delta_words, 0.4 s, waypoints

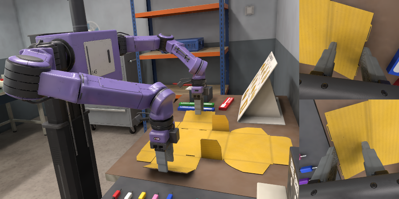R 14 397 682, 2 100 5, 38 -5 92, 46. L 203 397 1136, -2 100 -6, 38 6 92, 46. Base. Camera 443, -3 27 96, 100 9 0

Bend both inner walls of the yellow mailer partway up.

R right 15 up 33 away 39 tipaway 3 tipright 1 close 3 L left 16 up 33 near 39 tipnear 3 tipleft 1 close 2 B500500500
